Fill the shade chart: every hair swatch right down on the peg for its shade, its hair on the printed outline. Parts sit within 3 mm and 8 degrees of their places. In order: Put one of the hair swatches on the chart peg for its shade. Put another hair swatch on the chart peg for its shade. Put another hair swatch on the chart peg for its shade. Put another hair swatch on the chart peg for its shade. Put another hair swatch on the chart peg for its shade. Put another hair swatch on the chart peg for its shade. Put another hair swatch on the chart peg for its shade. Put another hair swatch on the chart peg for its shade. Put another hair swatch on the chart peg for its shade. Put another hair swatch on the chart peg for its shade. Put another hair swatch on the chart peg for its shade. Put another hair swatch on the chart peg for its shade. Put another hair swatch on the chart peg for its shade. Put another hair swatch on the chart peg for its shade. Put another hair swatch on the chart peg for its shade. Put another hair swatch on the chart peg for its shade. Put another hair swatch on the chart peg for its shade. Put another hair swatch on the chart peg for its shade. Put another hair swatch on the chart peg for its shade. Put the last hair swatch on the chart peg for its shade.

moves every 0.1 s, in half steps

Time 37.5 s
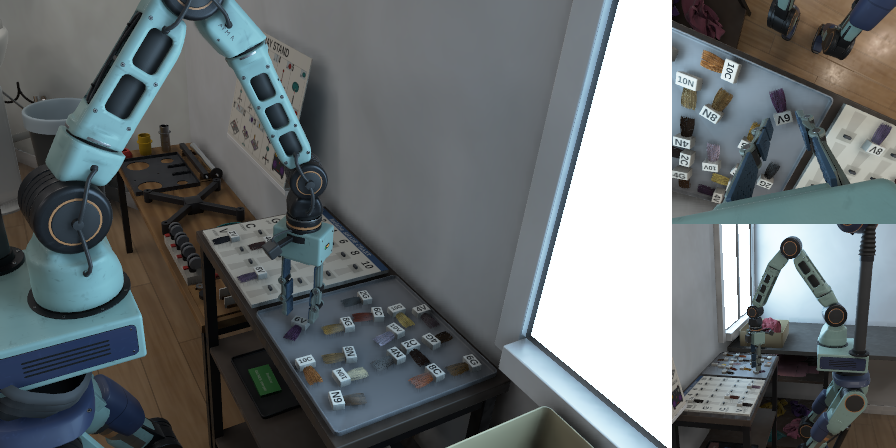C529 R492677490500600500409500541043e450531477

hold
hold
hold
R500510500
R501518498
R501520498
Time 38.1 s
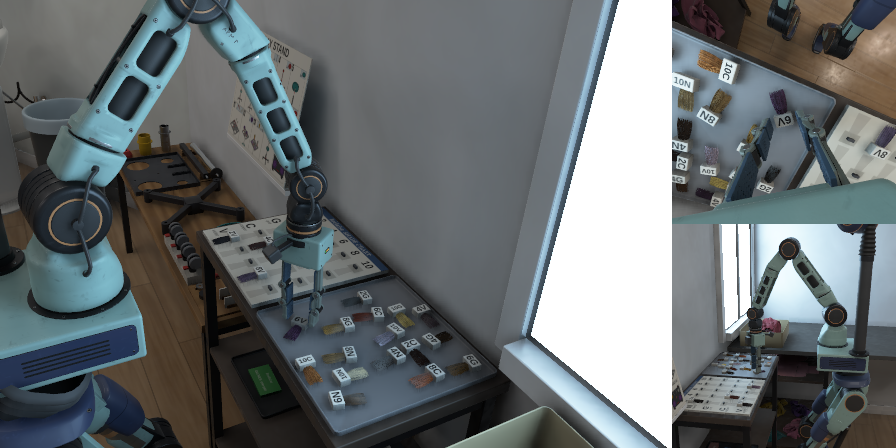C529 R492680489500600500409500541043e451532477

R502516501500500500460
R500512500500500500460
R500506500500500500460
R500502500500500500465
hold
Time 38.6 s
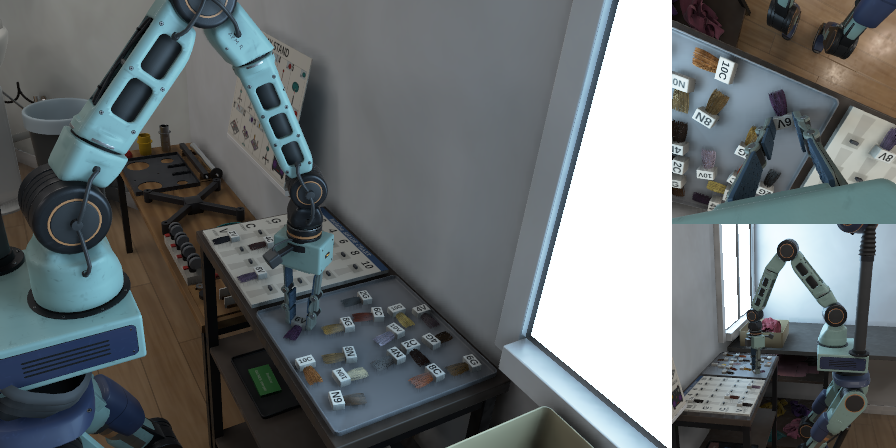C529 R492682489500600500409500541031e453534478

hold
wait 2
R500482500e482490503
R499464502
R491460515500506500500
R481468531500512500500
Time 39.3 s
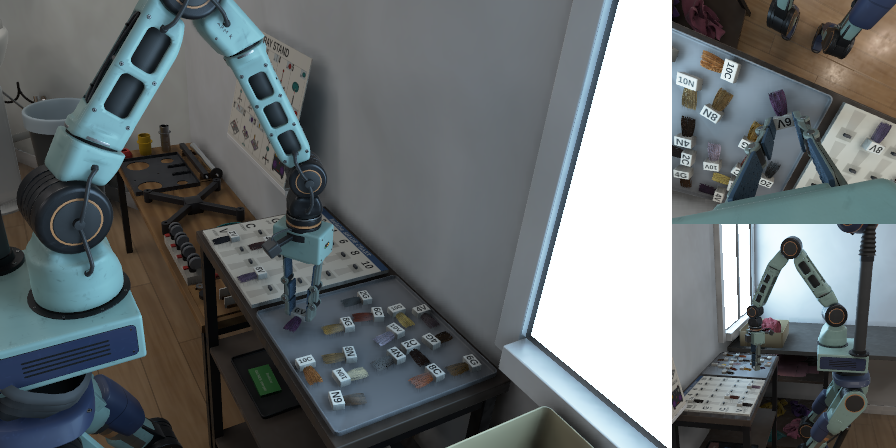C529 R492676491500600500410500543031e448531478

R468478556498520499500
R458486577498528499500
R448494597500534500500
R438498610501538503500
R435502615499540502500
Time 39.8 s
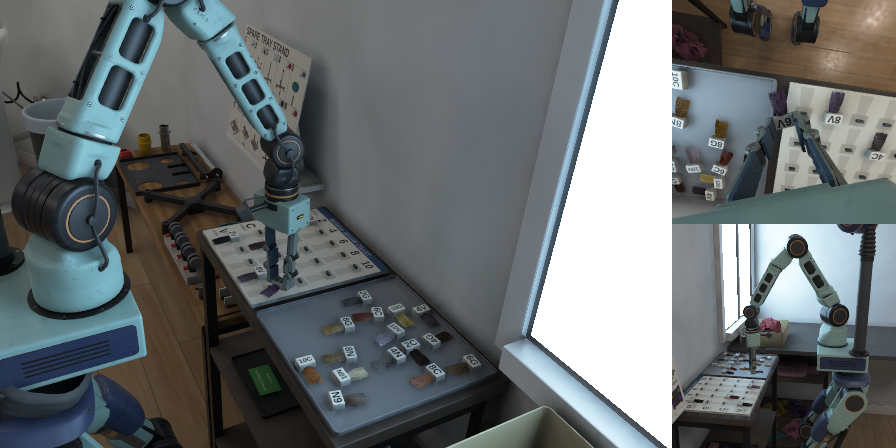C529 R479673512500600499424500565031e435530488

R437504614500540500500
R444506599503536499500e452518552
R451506585502532501500
R462508566502524501500
R474508547502518501500
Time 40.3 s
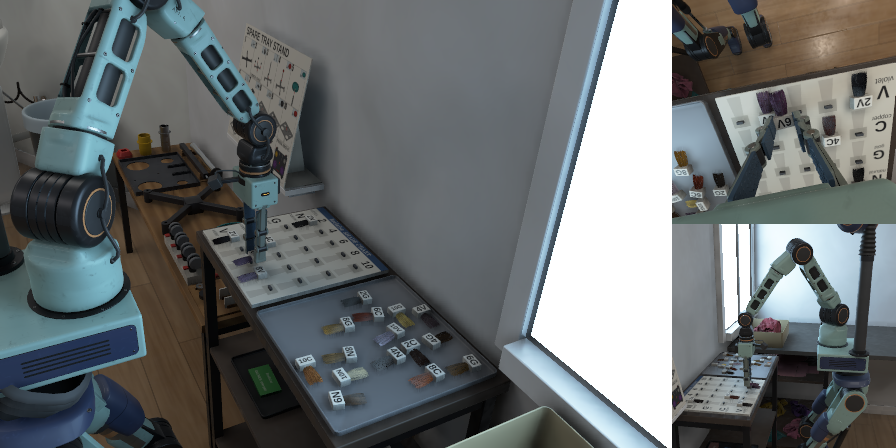C529 R464674537500600499448501586031e423535502

R484508526502510501500
R492506516500506500500
R498506508
hold
R501500498503500499500
